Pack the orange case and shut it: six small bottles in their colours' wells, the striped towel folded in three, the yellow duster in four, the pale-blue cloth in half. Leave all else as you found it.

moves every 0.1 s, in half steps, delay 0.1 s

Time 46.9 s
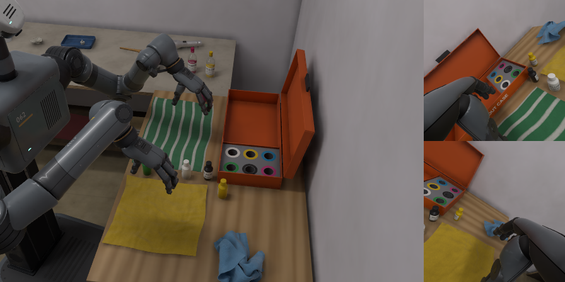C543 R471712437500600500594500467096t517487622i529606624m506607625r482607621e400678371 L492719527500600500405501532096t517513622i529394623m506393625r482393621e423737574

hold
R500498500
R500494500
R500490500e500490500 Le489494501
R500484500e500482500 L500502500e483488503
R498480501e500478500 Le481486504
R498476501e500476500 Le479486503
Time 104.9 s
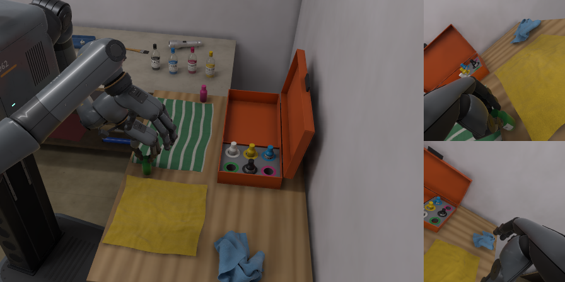C543 R471672437500600500594500467096t517487622i529606624m506607625r482607621e400638371 L457741486500600500401500511011t516468623i525440625m506442624r487458557e382713561

L500460500
L500450500
L502444499
L503444498
L516448500e537506479
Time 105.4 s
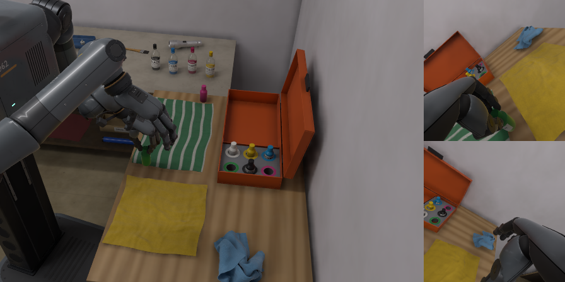C543 R471672437500600500594500467096t517487622i529606624m506607625r482607621e400638371 L458729486500600500401500511011t516468623i525440625m506442624r486457556e384714558

L534454499
L557472500
L576490500
L583498501
L585498500t501490497i500506498
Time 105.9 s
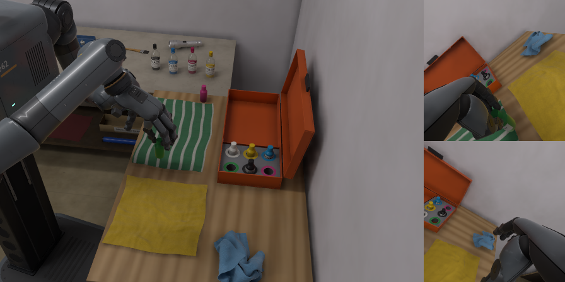C543 R471672437500600500594500467096t517487622i529606624m506607625r482607621e400638371 L471721486500600500401500512011t516468623i525440625m506442624r486457556e396716552

L583500501t501489497m500505498
L583500501t501487497i499507498
L583500501
L583500501
L583500501t501488496
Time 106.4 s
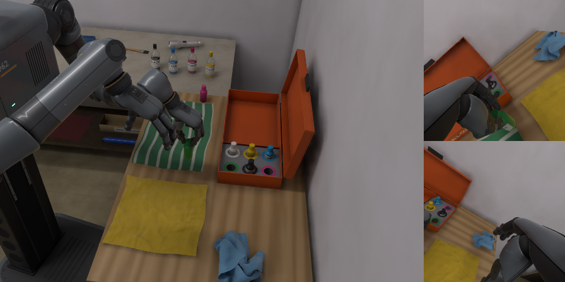C543 R471672437500600500594500467096t517487622i529606624m506607625r482607621e400638371 L494721486499600500401499512010t516468624i525440625m506442625r486457556e411714546

L583498501
L584498503e557476491
L584500503e555472492
L583502501
L579504501
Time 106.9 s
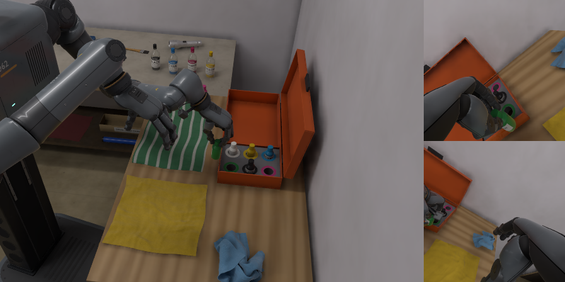C543 R471672437500600500594500467096t517487622i529606624m506607625r482607621e400638371 L517721486499600500401499512010t516467623i525440625m506442625r486457556e426708541

L557514502
L531526501
L512534500
L503532501t502490498
L498526501t501492498i500506498m500504498
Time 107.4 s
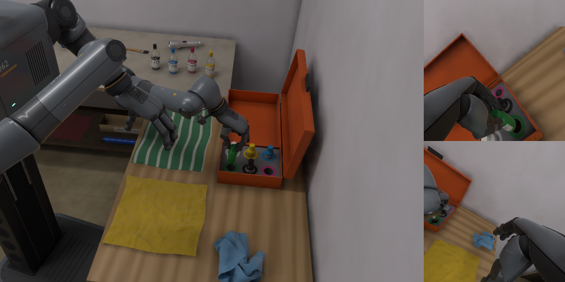C543 R471672437500600500594500467096t517487622i529606624m506607625r482607621e400638371 L528727486500600500401500512010t516468623i525440625m506442625r486457556e433704539

L498518501
L500510500
hold
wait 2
L499502498
L499506498
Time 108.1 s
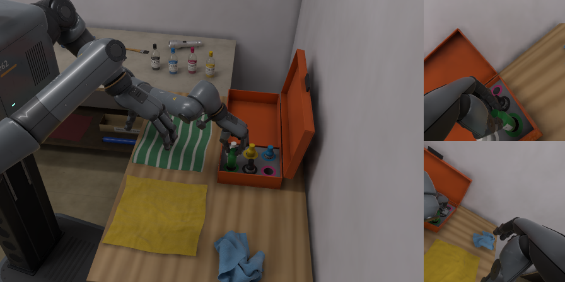C543 R471672437500600500594500467096t517487622i529606624m506607625r482607621e400638371 L528730486500600500401500512011t516468624i525440625m506442624r486457556e432705539

L499512498
L501516497
L499518498
L499518498
L500518500
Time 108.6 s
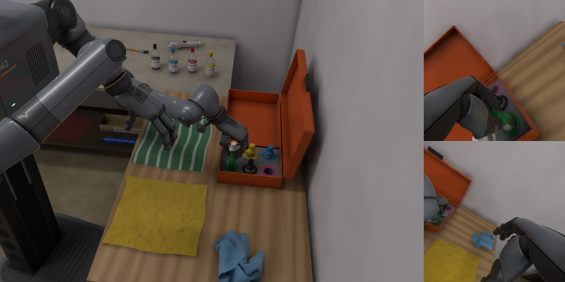C543 R471672437500600500594500467096t517487622i529606624m506607625r482607621e400638371 L528734485500600500401500512011t516468624i525440625m506442624r486457556e431705538

L500518500
L498518501
L498518501
L500514500
L500510500
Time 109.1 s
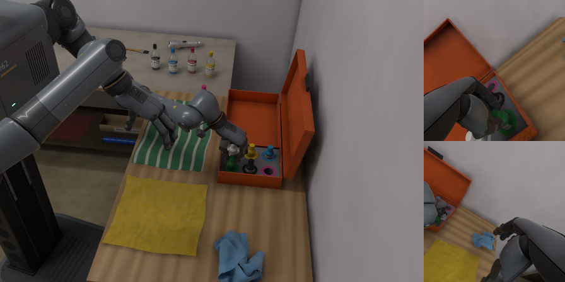C543 R471672437500600500594500467096t517487622i529606624m506607625r482607621e400638371 L528738485500600500401500512011t516468624i525440625m506442624r486457556e430706538

hold
hold
hold
L500500500t501495499i500503499m500501500
Lt500499500i500501500m500501500
Lt500501500i500499500m500499500
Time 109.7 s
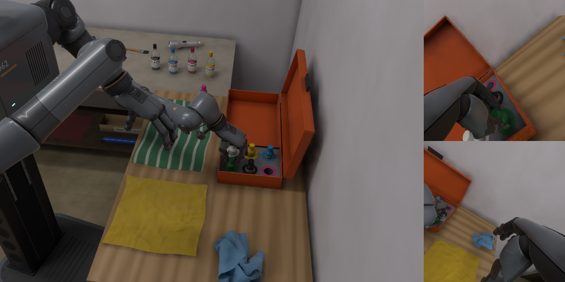C543 R471672437500600500594500467096t517487622i529606624m506607625r482607621e400638371 L528740485500600500401500512011t516469624i525440625m506442625r486457556e430706538

Lt500502500i500498500m500498500
Lt500502500i500498500m500497500
Lt500503500i500497500m500497500
Lt500507500i501492500m500490500r500501504
Lt501508500i501490500m500489500r500501505
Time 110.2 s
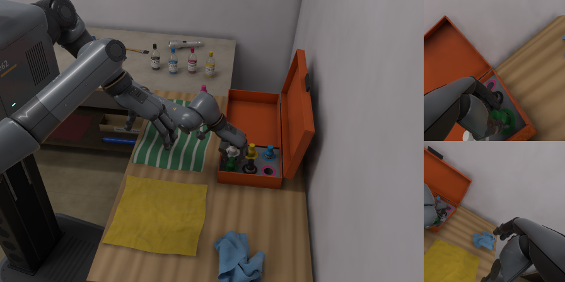C543 R471672437500600500594500467096t517487622i529606624m506607625r482607621e400638371 L528740485500600500401500512018t516472624i525437625m506438625r486457557e430706538

Lm500491500r500501505
Lr500501505
Lr500501505
Lr500501504
hold
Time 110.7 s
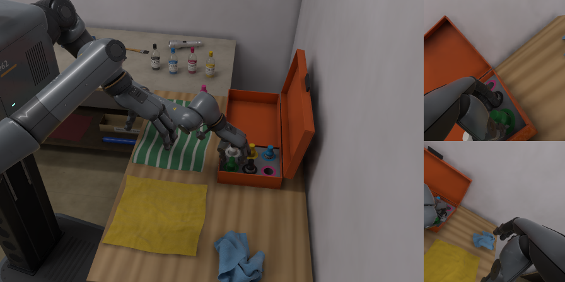C543 R471672437500600500594500467096t517487622i529606624m506607625r482607621e400638371 L528740485500600500401500512035t517479624i526427625m506428625r487459565e430706538

hold
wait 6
L500490500
L500480500
L500468500
L498460504
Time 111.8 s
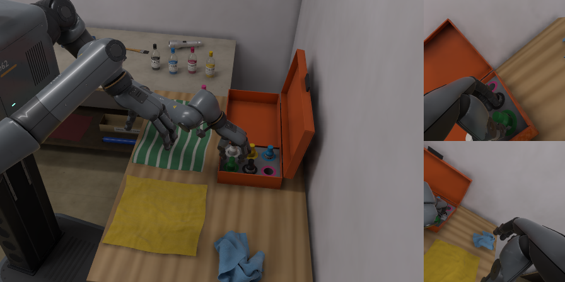C543 R471672437500600500594500467096t517487622i529606624m506607625r482607621e400638371 L528737485500600500401500512036t517480624i526427625m506428625r487460566e430706538

L494458522
L491466544
L486480568
L480494583
L479500588
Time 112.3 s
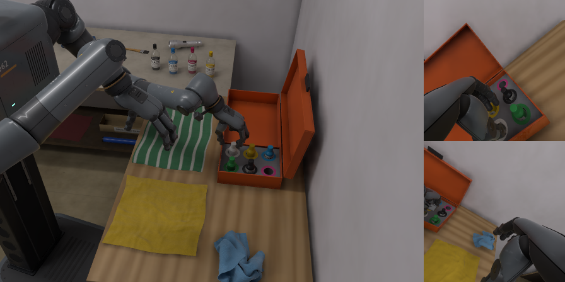C543 R471672437500600500594500467096t517487622i529606624m506607625r482607621e400638371 L526729496500600500401500512036t517480624i526427625m506428625r487460566e429706544

L479500588e466506558
L480498590
L481498589
L481500589
L479500588
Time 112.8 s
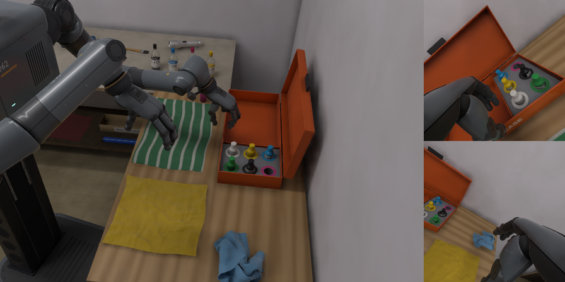C543 R471672437500600500594500467096t517487622i529606624m506607625r482607621e400638371 L520729520500600500401500512036t517480624i526427625m506428625r487460566e419708559

L479498588
L479498588
L479500588
L481500589
L481498589
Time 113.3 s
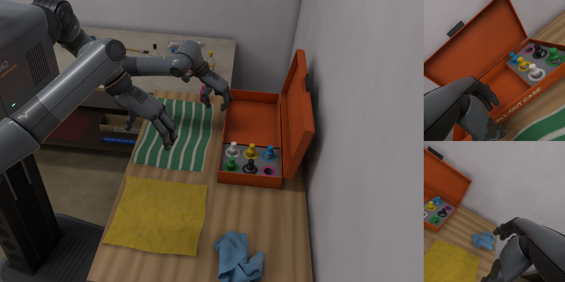C543 R471672437500600500594500467096t517487622i529606624m506607625r482607621e400638371 L515729545500600500401500512036t517480624i526427625m506428625r487460566e408707570

L479498588
L479500588500498500500
L479500588
L479498588
L481498589
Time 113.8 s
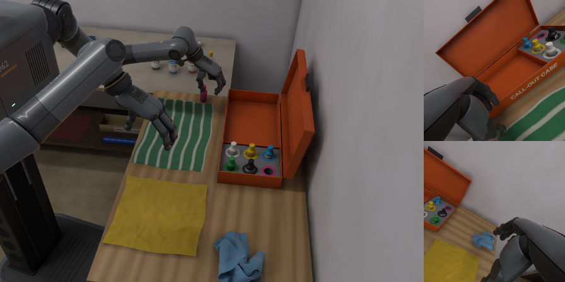C543 R471672437500600500594500467096t517487622i529606624m506607625r482607621e400638371 L509729569500600500401500511036t517480624i526427625m506428625r487460566e399703579

L481502589
L480506583
L485516559
L493524532
L496530514
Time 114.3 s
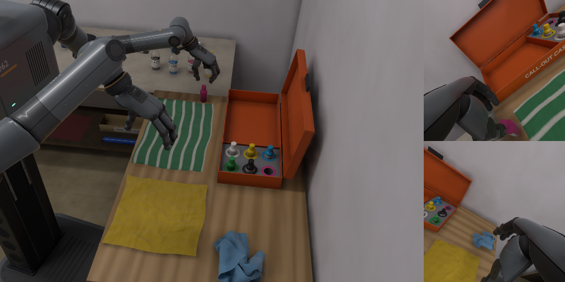C543 R471672437500600500594500467096t517487622i529606624m506607625r482607621e400638371 L505731588500600500401500512036t517480624i526427625m506428625r487460566e394699585

L498530504
L500530500
L500528500
L500522500
L499516498
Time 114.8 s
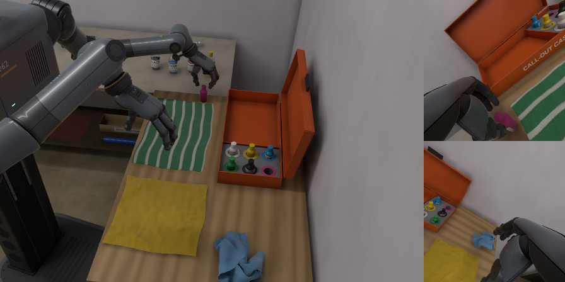C543 R471672437500600500594500467096t517487622i529606624m506607625r482607621e400638371 L505739590500600500401500511036t517480624i526427625m506428625r487460566e393701583

L499508498
hold
L500500500
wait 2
L496500500
L493500499
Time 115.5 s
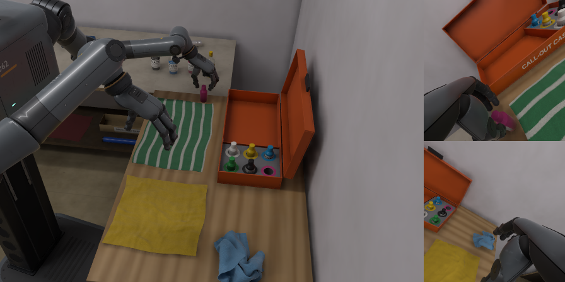C543 R471672437500600500594500467096t517487622i529606624m506607625r482607621e400638371 L505741590500600500401500511036t517480624i526427625m506428625r487460566e393701583

hold
hold
hold
Lt500496500i500503500m500503500
Lt500493500i499506500m500505500
Lm500505500
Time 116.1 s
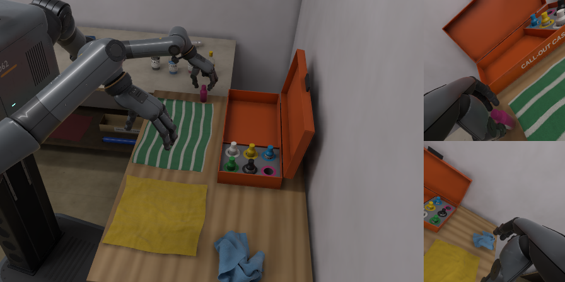C543 R471672437500600500594500467096t517487622i529606624m506607625r482607621e400638371 L504741590500600500401500511032t517478624i526429625m506429625r487460566e392701583

Lt500494500i499506500m500505500
Lt500495500i499506500m500505500
Lt500495500i499506500m500505500
Lt500495500i499506500m500505500
Lt500494500i499506500m500505500
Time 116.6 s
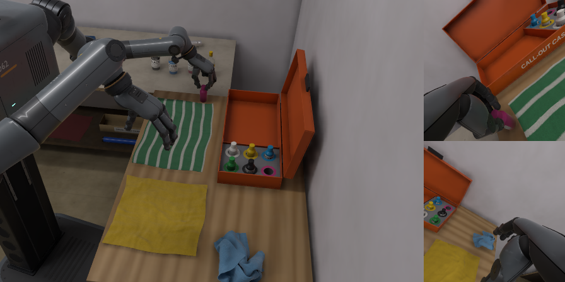C543 R471672437500600500594500467096t517487622i529606624m506607625r482607621e400638371 L504741589500600500401500511015t517469624i525438625m506437625r487460566e392701583

Lt500499500i500503500m500506500
Lt501494498i500503499m500502499
Lt501488496i500505498m500503498r500500498
Lt501485495m500503497r500500497
Lt501488496i500506497m500505497
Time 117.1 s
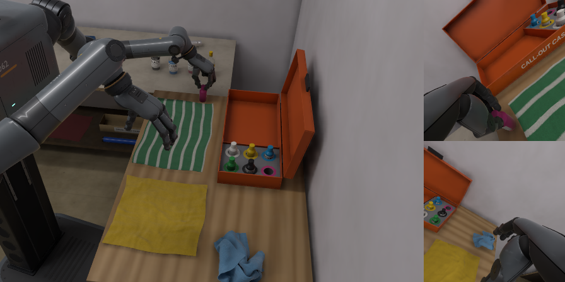C543 R471672437500600500594500467096t517487622i529606624m506607625r482607621e400638371 L504741590500600500401500511011t517467624i525440625m506439625r487460565e392701583

Lt501488496i499508497m500507497r500500497
Lr500500497
Lt502487497
Lt502487496r500500497
Lt502486496
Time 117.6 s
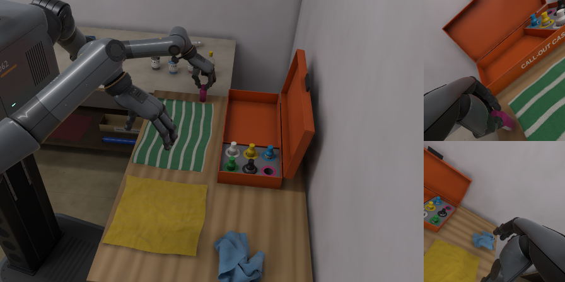C543 R471672437500600500594500467096t517487622i529606624m506607625r482607621e400638371 L504741590500600500401500511010t517467624i525441625m506439624r487460561e392701583

Lr500499497
hold
hold
Lr500499499
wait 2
L500488500
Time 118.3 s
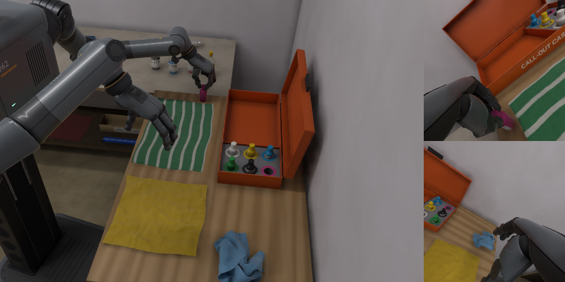C543 R471672437500600500594500467096t517487622i529606624m506607625r482607621e400638371 L504741590500600500401500511010t517466624i525441625m506439625r487458557e392701583

L500474500
L499458498
L499448498
L500442500
L500442500
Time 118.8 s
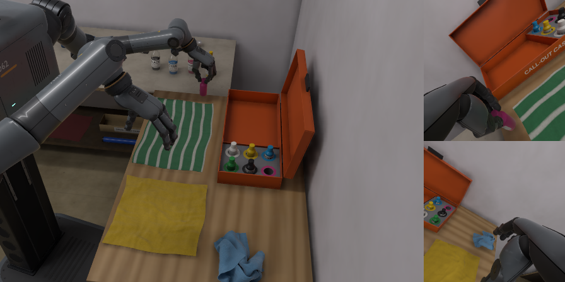C543 R471672437500600500594500467096t517487622i529606624m506607625r482607621e400638371 L504732589500600500401500511010t517466624i525441625m506439625r487458557e392700585

L504442495
L508448486
L519462461
L532478438
L538492425
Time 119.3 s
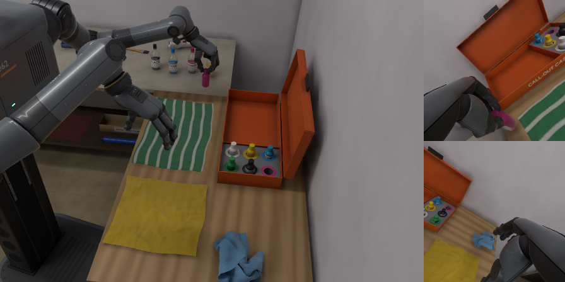C543 R471672437500600500594500467096t517487622i529606624m506607625r482607621e400638371 L506719584500600500401500511010t517466624i525441625m506439625r487458557e396697587

L542498423
L542502423
L539500423
L539500423
L539500423
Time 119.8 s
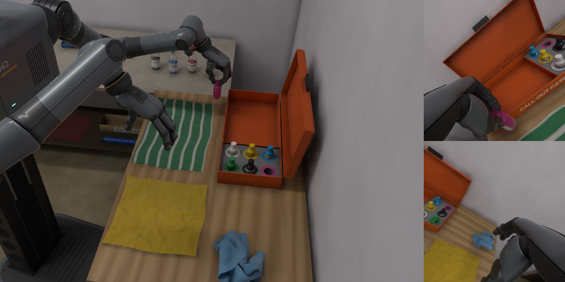C543 R471672437500600500594500467096t517487622i529606624m506607625r482607621e400638371 L517718563500600501401500511010t517466624i525441625m506439625r487458557e408698582

L539500423
L540500424
L540500424
L539500423
L539500423
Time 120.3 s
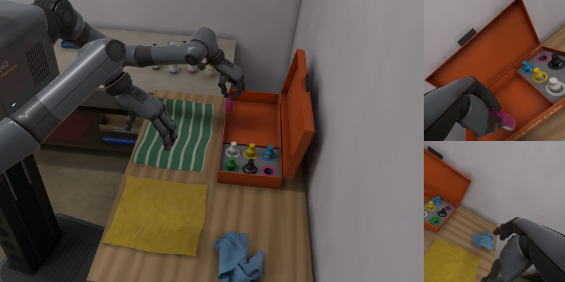C543 R471672437500600500594500467096t517487622i529606624m506607625r482607621e400638371 L528719542500600501401500511010t517466624i525441625m506439625r487458557e422699573

L540500424
L539500423
L539500423
L539500423
L540500424
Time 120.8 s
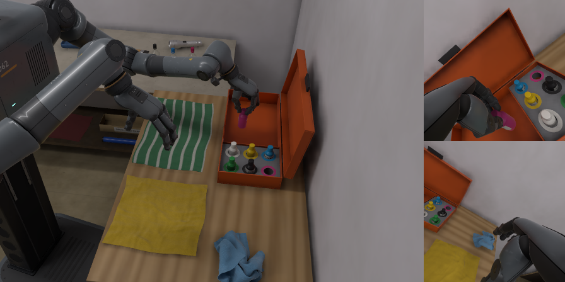C543 R471672437500600500594500467096t517487622i529606624m506607625r482607621e400638371 L539719521500600501401500511010t517466624i525441625m506439625r487458557e435697560

L540500424
L539500423
L537500424
L538500425
L540498424
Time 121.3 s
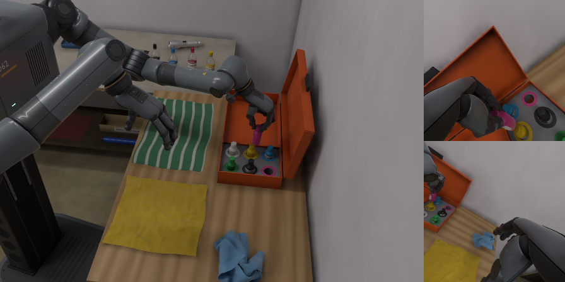C543 R471672437500600500594500467096t517487622i529606624m506607625r482607621e400638371 L550719500500600500401499511010t517466624i525441625m506439625r487458557e446691545

L538500425
L533510433
L527520446
L516526468
L506530490
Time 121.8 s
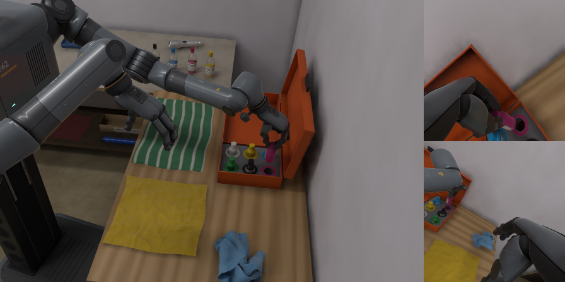C543 R471672437500600500594500467096t517487622i529606624m506607625r482607621e400638371 L559721483500600501401500512010t517466624i525441625m506439625r487458557e454681527

L502534499
L499534503
L498526501
L499520498
L499510498
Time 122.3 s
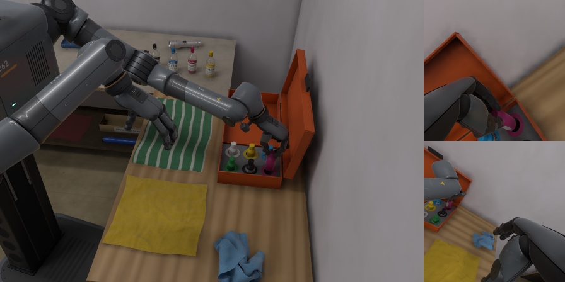C543 R471672437500600500594500467096t517487622i529606624m506607625r482607621e400638371 L559730482500600500401500511010t517466624i525441625m506439625r487458557e454681524

hold
hold
hold
L500502500
L502506499
L502510499
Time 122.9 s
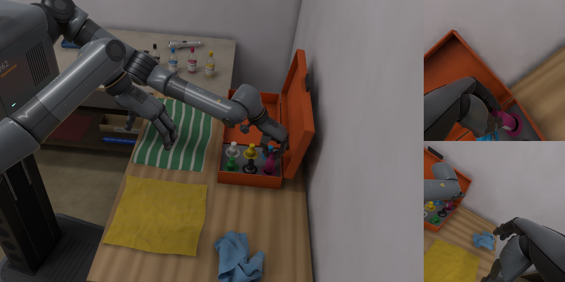C543 R471672437500600500594500467096t517487622i529606624m506607625r482607621e400638371 L559731482500600500401500511010t517466624i525441625m506439625r487458557e454681524

L502514499
L500518500
L498518501
L498518501
L500520500
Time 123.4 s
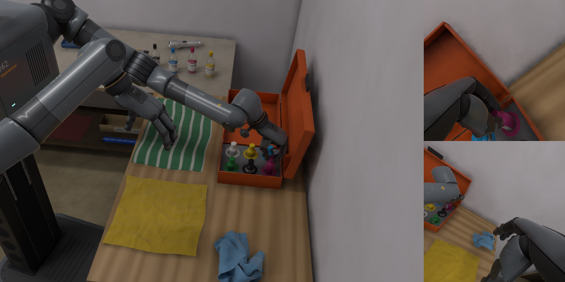C543 R471672437500600500594500467096t517487622i529606624m506607625r482607621e400638371 L560735482500600500401500512010t517466624i525441625m506439625r487458557e454681522

L500518500
L500518500
L500514500
L500510500
hold
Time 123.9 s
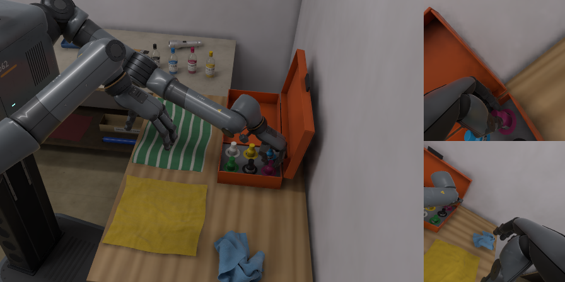C543 R471672437500600500594500467096t517487622i529606624m506607625r482607621e400638371 L560740482500600500401500512010t517466624i525441625m506439625r487458557e453681520

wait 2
Lt501489497i500506498m500506498r500499499
Lt500496499i500502499m500502499r500499500
Lt500501500i500499500m500499500r500501500
Lt500501500i500499500m500498500r500501501
Lt500502500i500498500m500498500
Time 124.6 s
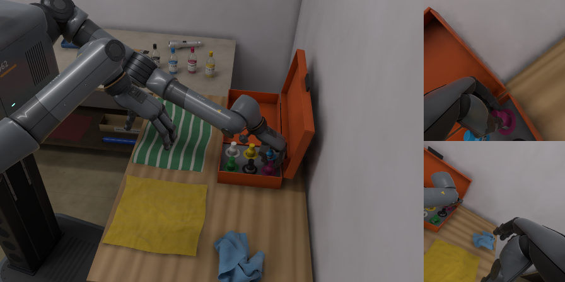C543 R470672437500600500594500467096t517487622i529606624m506607625r482607621e400638371 L560740481500600500401500512012t516468624i525440625m506439625r486457557e453680520

Lt500502500i500497500m500497500
Lt500505500i501493500m500495500r500500501
Lt500510500i501489500m500490500r500501505
Lm500492500r500501505
Lr500501506
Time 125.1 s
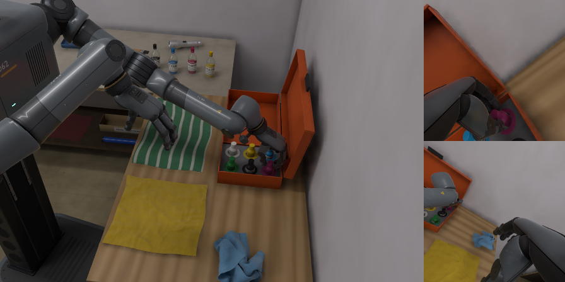C543 R471672437500600500594500467096t517487622i529606624m506607625r482607621e400638371 L560740482500600500401500511025t516474624i525433625m506432625r487459559e453681520

L500500500r500501505
hold
Lr500500502
hold
hold
hold
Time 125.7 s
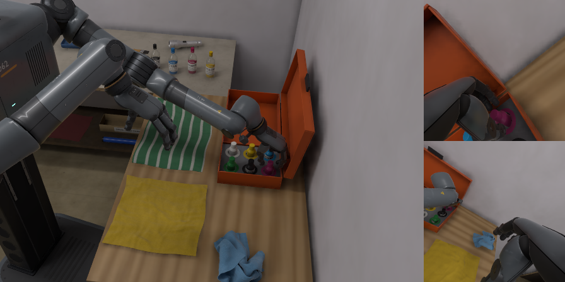C543 R471672437500600500594500467096t517487622i529606624m506607625r482607621e400638371 L560740482500600500401500511036t516479624i526427625m506427625r487460566e453680520

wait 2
L500490500
L500480500
L500468500
L498460501
L495458503
